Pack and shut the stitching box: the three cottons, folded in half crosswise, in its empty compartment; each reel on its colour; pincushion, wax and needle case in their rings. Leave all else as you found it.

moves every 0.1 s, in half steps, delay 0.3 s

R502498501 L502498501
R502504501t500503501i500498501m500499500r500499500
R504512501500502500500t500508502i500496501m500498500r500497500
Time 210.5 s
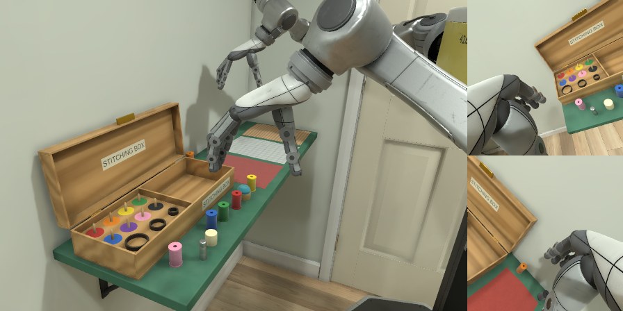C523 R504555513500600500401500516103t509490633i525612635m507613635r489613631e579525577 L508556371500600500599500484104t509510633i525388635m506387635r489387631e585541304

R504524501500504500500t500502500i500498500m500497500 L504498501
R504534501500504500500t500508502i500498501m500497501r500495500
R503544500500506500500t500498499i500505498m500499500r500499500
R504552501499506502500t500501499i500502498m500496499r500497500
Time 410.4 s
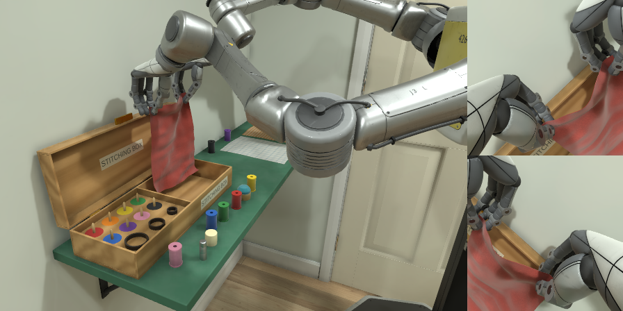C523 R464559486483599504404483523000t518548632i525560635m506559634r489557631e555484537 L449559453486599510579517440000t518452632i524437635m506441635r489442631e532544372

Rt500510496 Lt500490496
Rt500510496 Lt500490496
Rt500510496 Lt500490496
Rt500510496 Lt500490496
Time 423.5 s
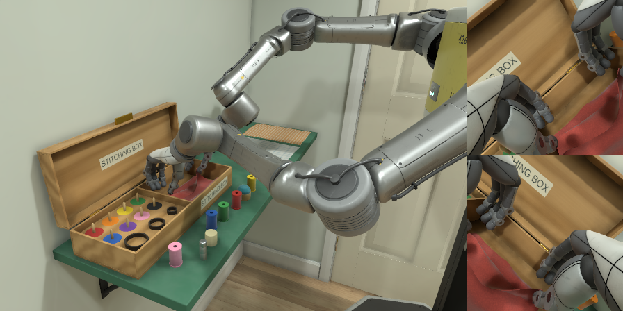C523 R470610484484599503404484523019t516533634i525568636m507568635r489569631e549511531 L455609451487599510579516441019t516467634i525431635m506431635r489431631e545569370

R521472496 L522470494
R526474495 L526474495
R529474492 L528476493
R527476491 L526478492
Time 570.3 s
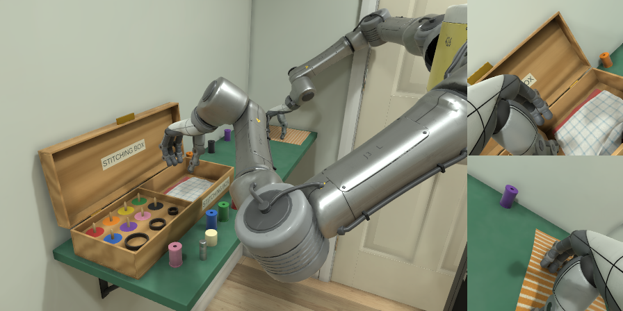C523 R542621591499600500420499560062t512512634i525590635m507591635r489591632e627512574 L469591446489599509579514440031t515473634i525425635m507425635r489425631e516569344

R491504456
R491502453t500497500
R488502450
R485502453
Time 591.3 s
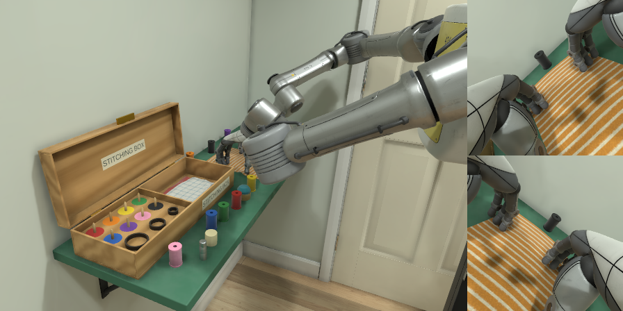C523 R519622540498600498408499539080t511502634i525599636m507599635r489599632e610530571 L503621511501600502577500436079t511497634i525401636m507402635r488401631e520565404

Lt500488500i500507500m500506500r500506500
Lt500491500i500504500r500504500
Rm499501501 Lt500493500r500504500
Lt500496500m500506501
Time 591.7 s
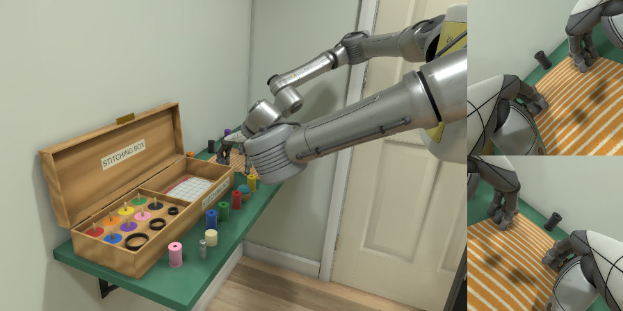C523 R519622540498600498408499539080t511503634i525599636m507599635r489599632e610530571 L503622511501600502577501436076t511496634i525405636m507402635r489405631e520566404

Rt500502500i500499500m500499501r500499500 Lt500497500i500501500
Rt500505500i500498500r500496500 L506512499t500498500i499500500m500505501r500499500
Rt501514500i500493500m500496500r500494500 L507514500500502497500t500499500i500499500m500500501r500496500
Rt501525499i499488500m500492500 Lt500493500i500502500m500502500r500499500
Rt502529498i499486500m500490500r500496500 Lt501488500i500505500m500504500r500502500
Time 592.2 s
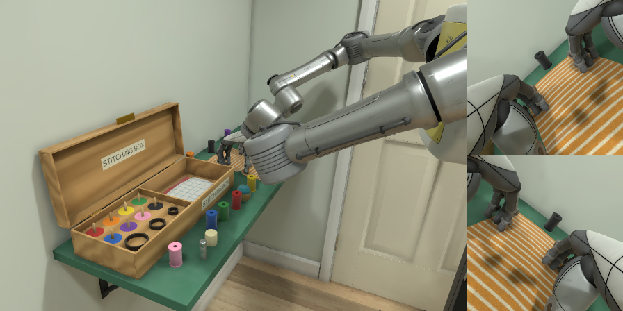C523 R519622540498600498408499539079t511502634i525598636m507598635r489598632e610530571 L503622511500600502577501436073t511494634i525407636m507403635r489410631e520566404

Rt502527497i500489499m500488499r500495500 Lt501485500i500507500m501505501
Rt501518498i500494499m500491499r500494500 L506514499t501482500i500509500m501506501
Rt499504500i500501500m500495500r500497500 Lt502474497i499514499m501510500r500501500
Rt497489502i500507501m500499501r500502500 Lt502474497i499513499m501510500r500502500
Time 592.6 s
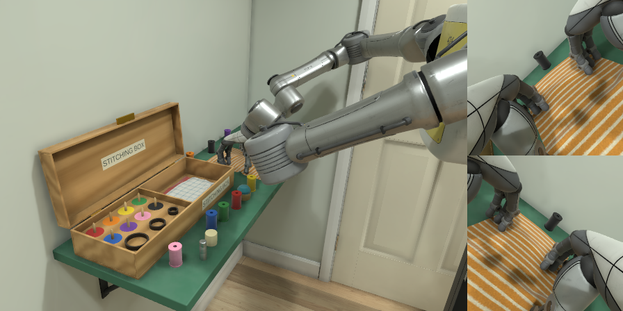C523 R519622540498600498408499539048t514523633i524582635m507592635r489591632e610530571 L503622511501600502576501435071t512492634i525407636m506402634r489410631e520565404

Rt497482502i501510501m500502501r500504500 Lt501478497m501512500r500504500
Rt497480501i501509500m500503501 Lt500492499i500506499m501513500r500507500
Rt496478501i501507500 Lt498502501m501513501r500509500
Rt496478500i500502500m500504501 L508514496498500496500t498505501i501502500r500508500
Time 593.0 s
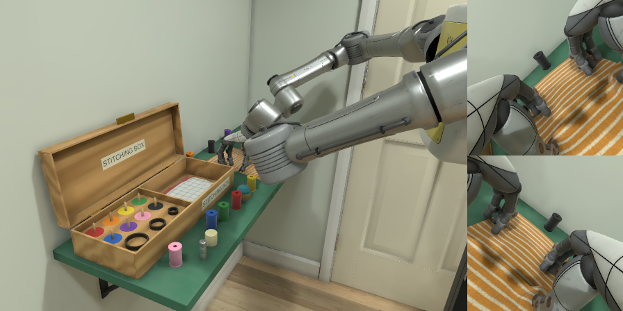C523 R519622540497600498408498539044t515527633i524587636m507589635r489590632e610530571 L503622512500600503576501435039t516468632i524420635m506405634r489412631e520566404

Rt497479500m500505501 Lt498507501m500511500
Rt497481499i500499500 Lt498506501i500498501
R506508499t498485499 Lt498506501
Rt499494500m500500501r500499500 Lt498507501i500498500m501510500
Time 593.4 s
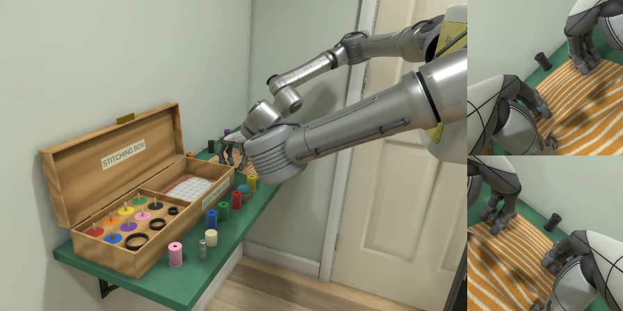C523 R519621540498600498408499539062t512512634i525592636m507590635r489592632e610530571 L502622512499600503577503436039t515470632i525423635m506407635r489422631e520566404

Rt500503501i500497500m500499501r500498500 Lt498509501i500496500m501509500r500498500
Rt501509501 L508514493t498513501i500492500m501506500r500492500
Rt500505500m500499500r500497500 Lt497515501i500491500m501505500r500489500
Rt501515500i499494499m500495499r500496500 Lt498514501
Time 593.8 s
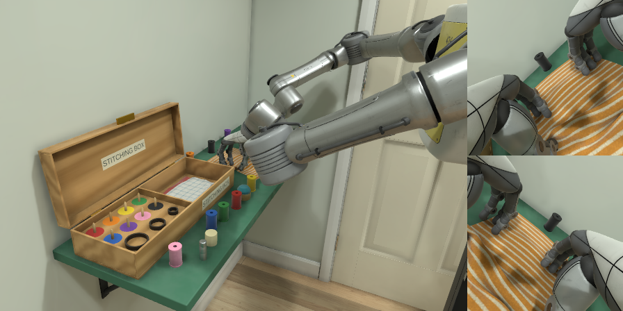C523 R519622540498600498408498539072t511503634i525591636m507591635r489591632e610530571 L502622512500600503576502436042t515472633i524420635m506407635r489422631e520566404

Rt501525499i499488499m499491499r500496500 Lt497515501m501507500
Rt502529498i499487499m499489499r500496500 Lt497515501m501508500
Rt502529497i500490499m500490499r500495500 Lt497516501m501509501
Rt502526496i500493498m500491499r500493500 Lt498509501i500502500m500502501r500502500
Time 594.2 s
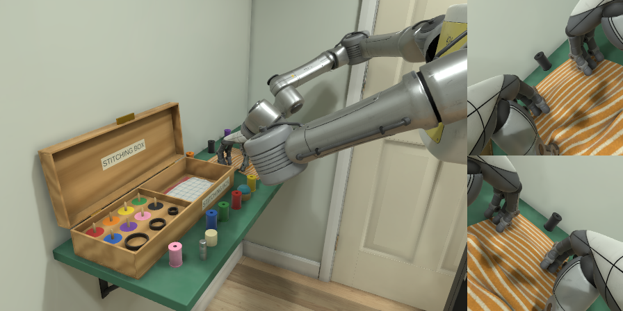C523 R520622540498600498408499539063t511506634i524583635m507589635r489586632e610530571 L503622512500600503577502436054t514479633i525412635m506405635r489411631e520566404

Rt500501500i501510501m500505501r500503500 Lt500499500r500503500
Rt499494501i501513502 Lt501488499i500506500m500503500
Rt499492501m500509502 Lt501479497i500510500m500507500
Rt499493500i500506500m500506501 Lt502477496i499510499
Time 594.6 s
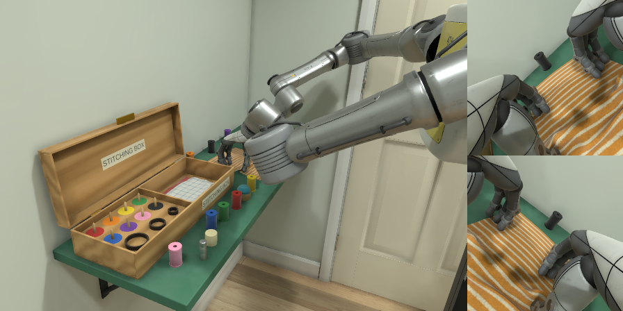C523 R520622540499600497408500539039t514522633i524575634m506578634r489581632e610529571 L503621512501600503576501436057t513483634i524413635m506406635r489413631e520566404

Rt499492500i500504500m500505501 Lt501482497m500510500r500502500
Ri500503500m500506501 Lt499497500i500504499m500510500r500506500
Rt499492501i500501500 Lt498505502i501501501r500506500
R501498498500500500500i500499500m500506502 L501498498500500500500t498505502i501500501r500505500
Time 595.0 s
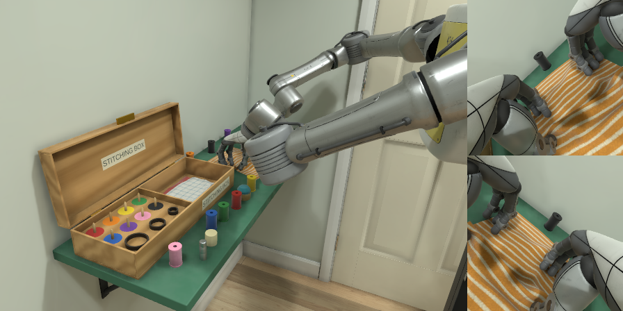C523 R519622540498600498408499539051t513518633i525587635m506584634r489586632e610530571 L503622512500600503576502435031t517462631i524423634m506407634r489414632e520566404

Rt499492501i500499500 Lt499503501m500510501
Lt499499500i500502500m500507500r500503500
Rt500501500 Lt499498499i500503499m500504500r500503500
Rt501503500 Lt499497500m500504500r500503500
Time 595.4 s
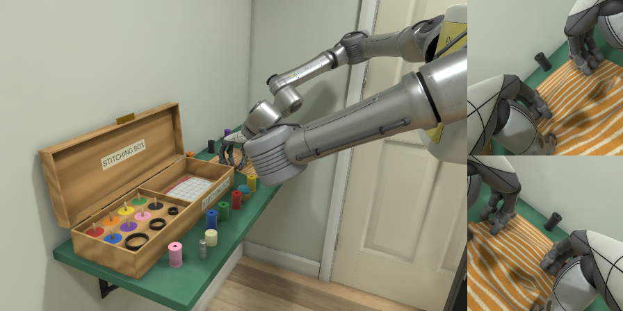C523 R519621540499600498408500539058t512512634i525587635m506586635r489586632e610529571 L502622512499600504576503435030t516466633i525424635m506415635r489421632e520566404

R501502498t501504500 Lt499501501i500500501r500502500
R500504500 L504504495500500497500t499503501i500499501r500502500
R500508500t501503500m501503501 L505506494498500496500r500502500
Rt501504500 Lt499503501
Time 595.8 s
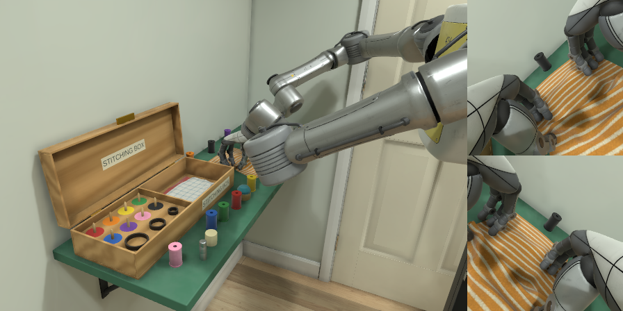C523 R519621540498600498408499539058t512512634i525586635m506587636r489586632e610529571 L503622512500600503576502435026t516464633i525427635m506418635r489425631e520566404

L502508497
Rt501505499 L502508497t499502500i500499500
Rt501506499 Lt499504500i500498500r500499500
Lt498510501i500495500m500502500r500494500
Rt501505500 Lt498514501i500492500m500501500r500490500
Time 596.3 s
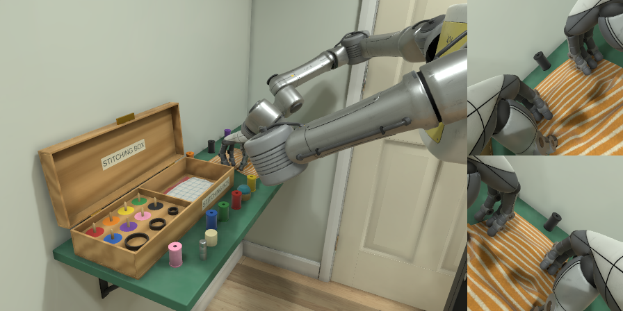C523 R519621540498600498408499539058t512513634i525586635m507587635r489586632e610530571 L503621511501600503576501435030t516467634i525426635m506415635r489426631e520566404

Rt501505500m500504501 Lt498514500i500492500r500491500
Lt497515500
Lt498514501m500501501
Rt501505500 Lt498511501
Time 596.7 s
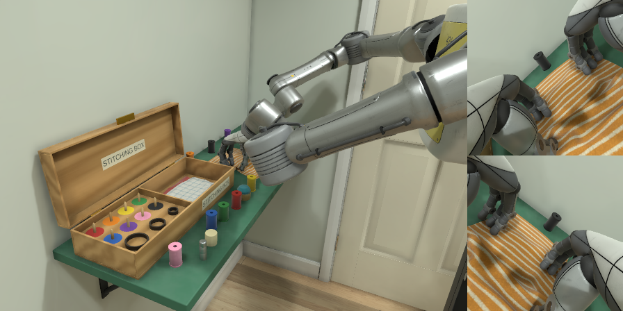C523 R519621540498600498408499539055t513515634i525586635m507586635r489586632e610530571 L503622511501600503576501435041t515474633i525418635m506415635r489417632e520566404

hold
Rt501506500m499503501 Lt499508500
Lt499507500
hold
Lt500499500i500501500r500502500
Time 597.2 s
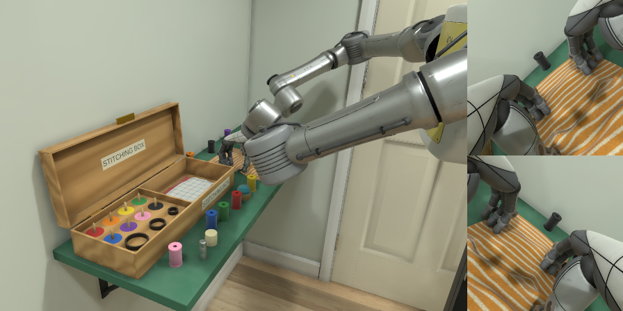C523 R519621540498600498408499539055t513515634i525586635m507587635r489586632e610530571 L503621511501600503576501435051t513483634i525416635m506415635r489416631e520566404

Lt501489500i500505500m500503500r500505500
Lt501481498i499509499m500505499
Lt502479497i499509499m500506499
Rm500502501 Lt501483497m500507499r500503500
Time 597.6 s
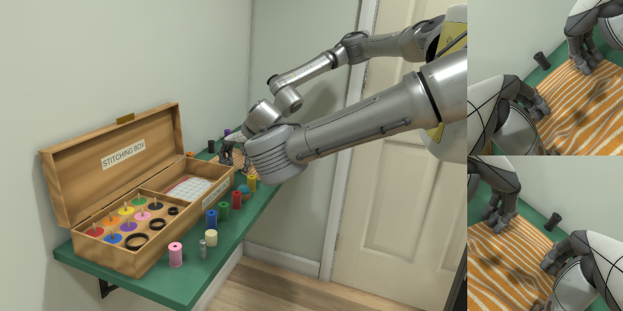C523 R519621540498600498408499539055t513515634i525586635m506587635r489586632e610530571 L503621511501600503576501435053t513486634i525418635m506415635r489418632e520566404

Lt500491499i500502500r500505500
Lt499502501m500504501r500506500
Rt501505500 Lt498504502i501499501
Rm500502502 Lt499505501r500503500
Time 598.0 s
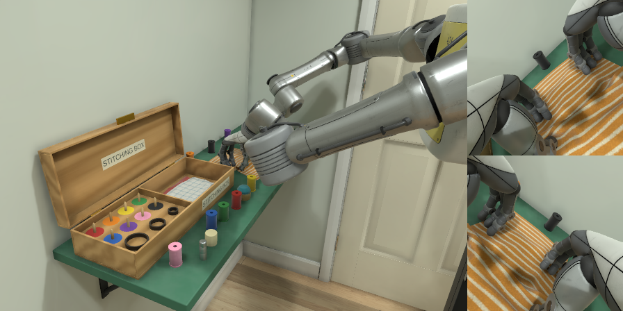C523 R519621540498600498408499539055t513515634i525586635m506587635r489586632e610529571 L503622511501600503576501435028t516468632i524427634m506420634r489423632e520566404

Lt499504501r500502500
Lm500504501r500502500
hold
Li500499500
Lt499503500r500501500
hold
